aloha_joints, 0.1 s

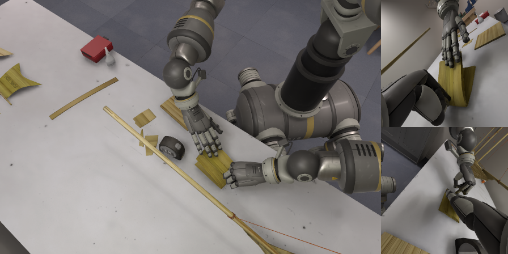R joints 69 -9 -83 54 87 -63 -66, 492 211 788, 3 -4 -100, -47 88 -5, 25, tips 47 87 62, 22 121 82, 3 128 86, -15 122 82, -33 104 71. L joints -25 49 4 113 27 -16 18, 428 352 769, 32 -6 -95, -93 17 -33, 0, tips 18 -37 67, 14 -41 105, 5 -36 62, -8 -33 55, -18 -32 50. Torso joints 237. Camera 578 566 1466, -8 -48 -87, -99 14 1
[-0.441, 0.863, 0.065, 1.965, 0.480, -0.272, 0.313, 0.00, 0.018, -0.037, 0.067, 0.014, -0.041, 0.105, 0.005, -0.036, 0.062, -0.008, -0.033, 0.055, -0.018, -0.032, 0.050, 1.201, -0.149, -1.441, 0.934, 1.523, -1.093, -1.145, 0.31, 0.047, 0.087, 0.062, 0.022, 0.121, 0.082, 0.003, 0.128, 0.086, -0.015, 0.122, 0.082, -0.033, 0.104, 0.071, 0.237]

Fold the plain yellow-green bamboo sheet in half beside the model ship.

[-0.432, 0.862, 0.052, 1.952, 0.480, -0.274, 0.311, 0.00, 0.018, -0.038, 0.068, 0.013, -0.045, 0.106, 0.005, -0.036, 0.062, -0.008, -0.033, 0.055, -0.018, -0.032, 0.050, 1.202, -0.152, -1.443, 0.930, 1.520, -1.092, -1.142, 0.30, 0.047, 0.087, 0.062, 0.022, 0.120, 0.082, 0.003, 0.128, 0.086, -0.015, 0.122, 0.082, -0.034, 0.103, 0.072, 0.236]
